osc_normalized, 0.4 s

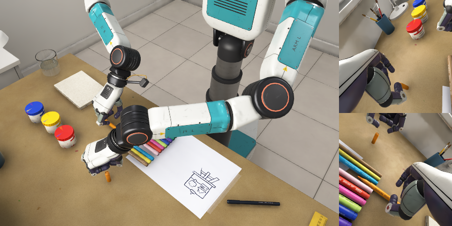R 475 -159 37, 0 0 -100, 100 -2 0, 8, tips 17 28 104, 18 66 105, 6 36 86, -9 31 78, -18 32 70. L 616 -29 64, -1 0 -100, -64 76 0, 12, tips 18 -26 104, 18 -70 105, 6 -36 87, -8 -32 78, -18 -32 70. Camera 839 384 739, -54 -43 -72, -63 77 1

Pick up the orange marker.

[-0.008, 0.015, -0.224, -0.005, -0.004, -0.014, 0.79, 0.000, 0.000, 0.000, -0.003, 0.010, 0.002, 0.000, 0.000, 0.000, 0.006, 0.003, -0.001, -0.002, 0.006, 0.008, 0.001, 0.002, 0.002, 0.000, 0.000, 0.001, 0.74, 0.000, 0.000, 0.000, 0.000, 0.000, 0.000, 0.000, 0.000, 0.000, 0.000, 0.000, 0.000, 0.000, 0.000, 0.000]
